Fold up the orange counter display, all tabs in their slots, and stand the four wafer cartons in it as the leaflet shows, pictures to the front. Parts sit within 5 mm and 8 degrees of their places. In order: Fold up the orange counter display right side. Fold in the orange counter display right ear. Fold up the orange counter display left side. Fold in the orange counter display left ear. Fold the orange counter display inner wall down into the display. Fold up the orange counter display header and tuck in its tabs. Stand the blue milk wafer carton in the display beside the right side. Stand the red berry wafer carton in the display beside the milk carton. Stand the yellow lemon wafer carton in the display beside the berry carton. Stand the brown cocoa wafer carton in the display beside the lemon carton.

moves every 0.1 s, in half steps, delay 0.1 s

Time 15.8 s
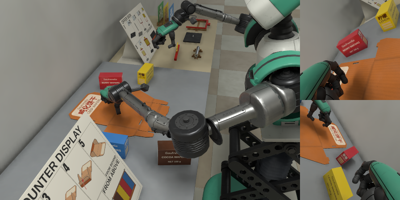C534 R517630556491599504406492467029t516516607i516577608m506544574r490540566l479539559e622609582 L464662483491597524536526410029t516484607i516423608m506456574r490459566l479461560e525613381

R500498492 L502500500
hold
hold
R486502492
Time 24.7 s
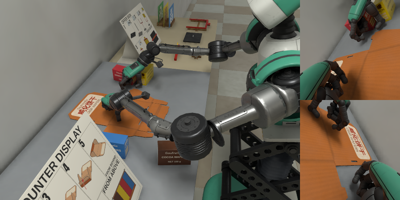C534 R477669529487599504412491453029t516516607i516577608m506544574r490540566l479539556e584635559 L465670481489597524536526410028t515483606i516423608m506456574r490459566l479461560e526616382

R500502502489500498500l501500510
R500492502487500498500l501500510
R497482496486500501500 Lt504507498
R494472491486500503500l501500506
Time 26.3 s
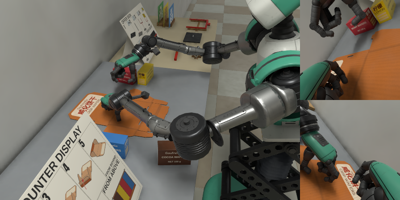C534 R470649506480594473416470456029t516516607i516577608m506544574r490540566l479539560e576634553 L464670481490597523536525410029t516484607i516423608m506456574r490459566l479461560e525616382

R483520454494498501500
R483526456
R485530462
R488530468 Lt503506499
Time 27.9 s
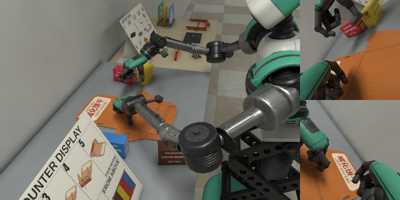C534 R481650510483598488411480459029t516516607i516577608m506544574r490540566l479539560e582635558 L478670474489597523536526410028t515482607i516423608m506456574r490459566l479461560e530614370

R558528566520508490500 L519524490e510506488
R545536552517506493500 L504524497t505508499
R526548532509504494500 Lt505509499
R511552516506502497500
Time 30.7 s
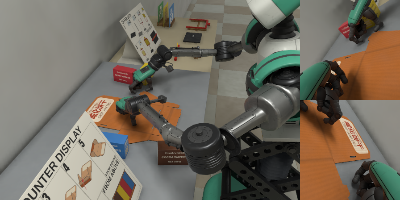C534 R490671523489599503408491461029t515516607i516577608m506544574r490540566l479539560e593637564 L480669474490597523536525410031t516485607i516423608m506456574r490459566l479461560e531613368

R495482495494500501500
R495472493494500501500t503501499
R494464489492500502500
R493458485490500502500
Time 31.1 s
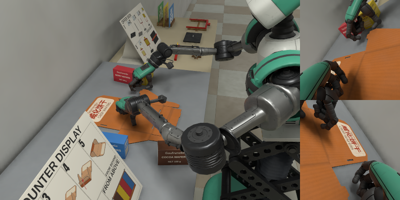C534 R489667523488599500408489461030t514516607i516577608m506544574r490540566l479539560e593636564 L480669474490597523536525410031t516485607i516423608m506456574r490459566l479461560e531613368

R492454477489498504500t504501499
R490454471487498505500 L499528496
R487456464486498503500
R486462458486500503500t505501499
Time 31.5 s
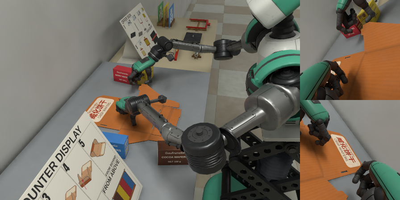C534 R488657519485599492409483461029t515516607i516577608m506544574r490540566l479539560e592635565 L480669474490597523536525410031t516485607i516423608m506456574r490459566l479461560e531613368

R483468452486498503500
R482476448486498503500
R480484447487498505500
R481492445487498505500
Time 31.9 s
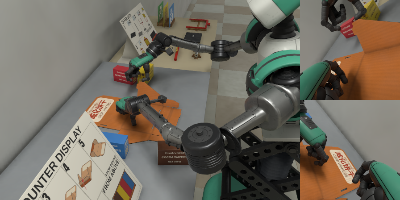C534 R486649510483597483410478462027t517519606i516577608m506544574r490540566l479539560e588635562 L480669474490597523536525410031t516485607i516423608m506456574r490459566l479461560e531613368

R481500443486498503500t502498501
R479506445488498502500t501497501
R480514447489498504500t500496501 Lt500506499
R482520448489500504500t499495501
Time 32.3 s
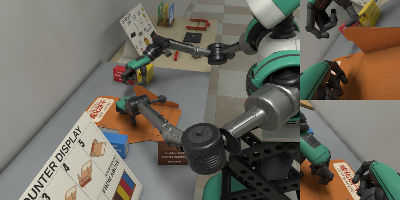C534 R482648498481595474412472462027t519519606i516577608m506544574r490540566l479539560e583637557 L480669474490597523536525410030t516485607i516423608m506456574r490459566l479461560e531613368

R482522450493500503500t498497500
R483526454
R484530458
R485530466t499500500
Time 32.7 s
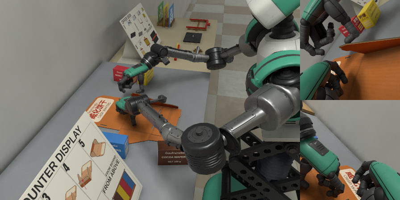C534 R479652488480593470412469463030t517515607i516577608m506544574r490540566l479539560e581640551 L480669474490597523536525410031t516486607i516423608m506456574r490459566l479461560e531613368

R490520481
Rt499500500
R496504499
hold
R496502503t499501499
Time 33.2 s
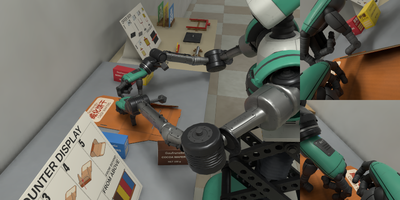C534 R478655485479593470412469463030t516515607i516577608m506544574r490540566l479539560e579642548 L480669474490597523536525410031t516486607i516423608m506456574r490459566l479461560e531613368

R502486522
R509470545 Lt500506499
R514466562504500497500
R517474568509502496500
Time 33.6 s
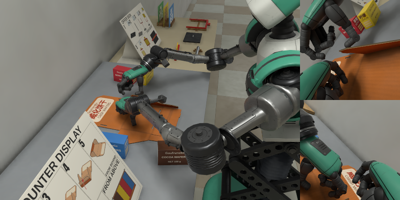C534 R479652490479593470412469463029t515517607i516577608m506544574r490540566l479539560e581641551 L480669474490597523536525410031t516486607i516423608m506456574r490459566l479461560e531613368

R514482564511502496500t501500500e518474539
R515488556511502496500
R530486551512502498500
R551484543512504500500
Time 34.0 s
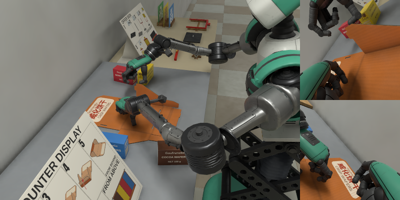C534 R484647503481595477411473462029t516517607i516577608m506544574r490540566l479539560e585636559 L480669474490597523536525410031t516486607i516423608m506456574r490459566l479461560e531613368

R579492509509504506500 L501528496
R598506471504502511500
R610514446503502514500
R611518442501502514500 Lt500506499
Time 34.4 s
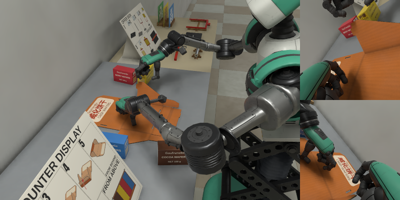C534 R499645506476596484412471463029t516517607i516577608m506544574r490540566l479539560e598635567 L480669474490597523536525410031t516486607i516423608m506456574r490459566l479461560e531613368

R596532449501502514500
R574552459500502510500
R542574474501500504500
R514584489
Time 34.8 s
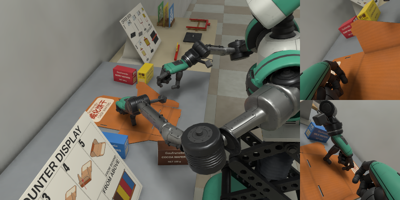C534 R519651496465593485414462464029t516517607i516577608m506544574r490540566l479539560e615638569 L480669474490597523536525410031t516486607i516423608m506456574r490459566l479461560e531613368

R499570496
R497544494500500500500
R496520480
R495508462
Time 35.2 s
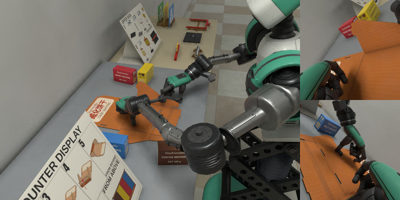C534 R522665494465593485415462464029t516517607i516577608m506544574r490540566l479539560e621642567 L480669474490597523536525410031t516486607i516423608m506456574r490459566l479461560e531613368

R485496454
R477492454 Lt501507499
R466488460
R457486468
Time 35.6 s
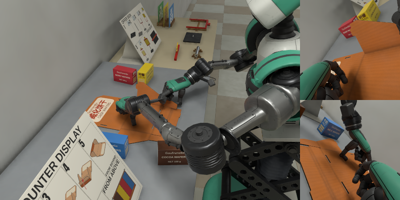C534 R519664486465592485415462464029t516517607i516577608m506544574r490540566l479539560e615649560 L480669474490597523536525410031t516486608i516423608m506456574r490459566l479461560e531613368

R451484477500506500500
R446488486500510500500
R443492499500514500500e456510472
R441498509500516500500e461506477
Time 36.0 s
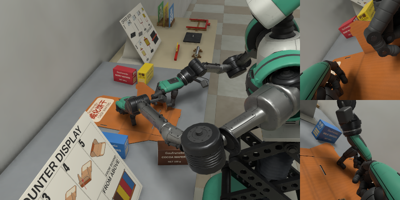C534 R510661481464593487414462467029t516517607i516577608m506544574r490540566l479539560e605653552 L480669474490597523536525410031t516486608i516423608m506456574r490459566l479461560e531613368

R445502519500516500500
R450506526500516500500
R459508532500514500500
R469506530500512500500 Lt501506499
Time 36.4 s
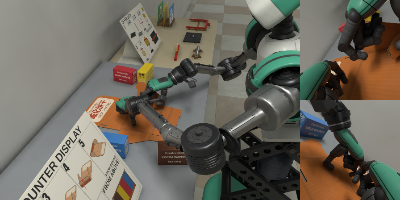C534 R499661484463593491410462477029t516517607i516577608m506544574r490540566l479539560e598654548 L480669474490597523536525410031t516486608i516423608m506456574r490459566l479461560e531613368

R493488507500502500500
R515464483500492498500
R521432482502488489500t499499500
R514412497506490480500
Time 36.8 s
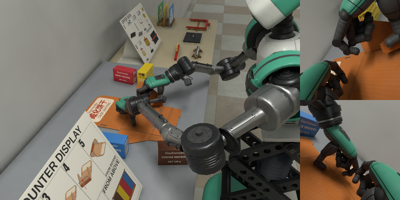C534 R498658486463593491410462479029t516517607i516577608m506544574r490540566l479539560e597653549 L480669474490597523536525410031t516486608i516423608m506456574r490459566l479461560e531613368

R495416517509494474500t500499500
R483440530509496472500t501500500
R484468523504498479500
hold
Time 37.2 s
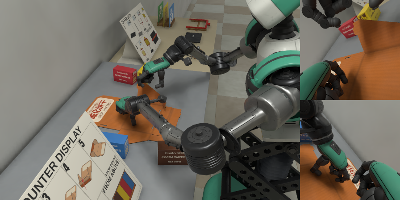C534 R499642489479598495406478473030t516516607i516577608m506544574r490540566l479539560e583645549 L480669474490597523536525410031t516486608i516423608m506456574r490459566l479461560e531613368

hold
hold
Rt500500501i500501502m500500501
Rt501496508i500507510m500501511r500499505l500500501
Rt502487515i501517516m499509531r499501525l501497513
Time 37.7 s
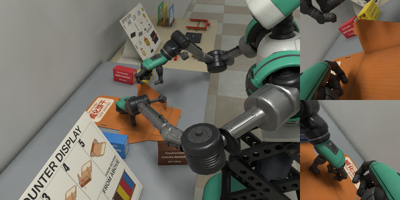C534 R499641490483598495405482473030t516516607i516578608m506544575r490540566l479539560e581643549 L480669474490597523536525410031t516486608i516423608m506456574r490459566l479461560e531613368

Rt498478514i503521513m498537546r497526550l499509538
Rt499478507i505515505m498559535r498557548l494542546
Ri502506501m499550516r499556526l491562526
Rt499495500i502504500r500534504l495548503
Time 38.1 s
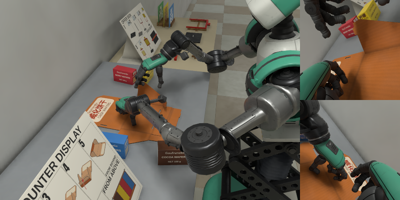C534 R499641490483598495405482473081t516494624i519601625m504580624r488566619l477551601e581643549 L480669474490597523536525410031t516486608i516423608m506456574r490459566l479461560e531613368

Rt499498499i501503499m500508499r500517498l499525493
Rt499499500r500510498l501510496
Rl500505498
hold
